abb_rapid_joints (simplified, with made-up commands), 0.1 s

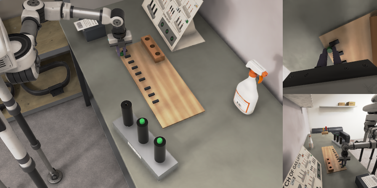R joints -76 87 101 101 95 80 -104, 693 219 24, 0 0 -100, 98 -20 0, 18. Torso joints 658. Base. Camera 318 -953 1209, 23 58 -78, 91 -42 -4
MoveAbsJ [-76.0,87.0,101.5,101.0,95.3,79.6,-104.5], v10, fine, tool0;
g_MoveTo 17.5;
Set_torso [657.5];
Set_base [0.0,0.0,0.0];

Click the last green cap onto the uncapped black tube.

MoveAbsJ [-76.1,87.3,101.1,101.3,94.9,79.9,-104.6], v20, fine, tool0;
g_MoveTo 0.0;
